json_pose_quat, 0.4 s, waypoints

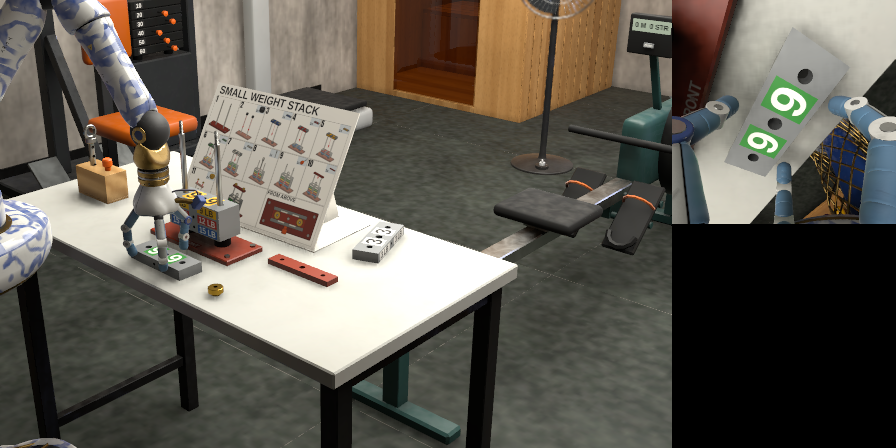R 330 -231 30, 0 0 -100, -100 2 0, 98, tips 0 -57 146, 49 29 147, -49 28 147. Base. Camera -644 -1589 773, 68 62 -39, 67 -74 0
{"arm": {"position": [0.330, -0.231, 0.030], "rotation": [0.001, 0.700, -0.714, -0.002], "gripper": 0.098, "thumb": [0.000, -0.057, 0.146], "index": [0.049, 0.029, 0.147], "middle": [-0.049, 0.028, 0.147]}, "base": [0.000, 0.000, 0.000]}

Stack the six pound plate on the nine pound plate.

{"arm": {"position": [0.330, -0.231, 0.016], "rotation": [0.001, 0.700, -0.714, 0.000], "middle": [-0.049, 0.029, 0.147]}}
